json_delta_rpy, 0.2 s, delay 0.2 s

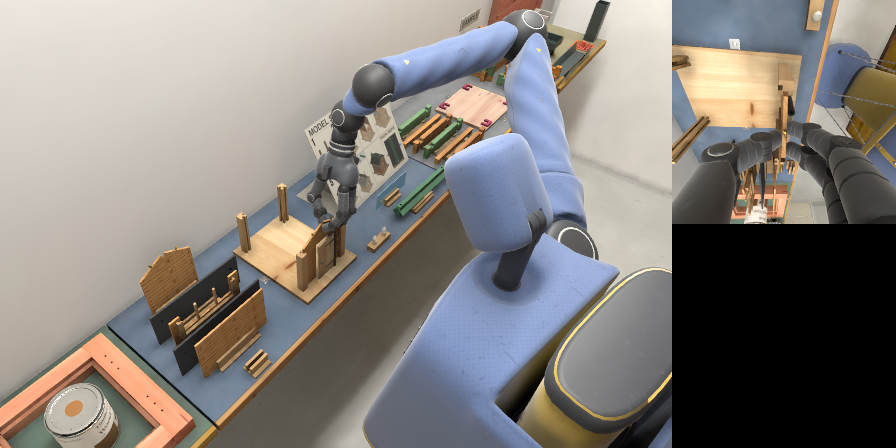R 535 -51 182, -13 32 -94, -98 -20 6, 0, tips 0 -13 176, 15 10 178, -15 11 178. Base. Camera -148 535 1066, 53 -47 -70, -65 -76 2

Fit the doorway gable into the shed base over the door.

{"arm": {"grip": 0.08, "thumb": {"thumb_x": 0.0, "thumb_y": -4.7, "thumb_z": 0.2}, "index": {"index_x": 0.0, "index_y": 5.1, "index_z": 0.1}, "middle": {"middle_x": 0.0, "middle_y": 4.6, "middle_z": 0.1}}}
